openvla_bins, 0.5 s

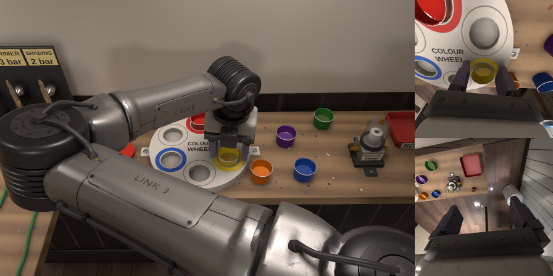R 500 -195 601, 1 66 75, 100 -4 2, 94. L 45 22 779, 1 66 75, 99 10 -10, 52. Base. Camera 637, -1 -66 -75

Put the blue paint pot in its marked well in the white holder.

128 128 128 128 128 128 255 171 123 104 127 105 105 151 128 128 128
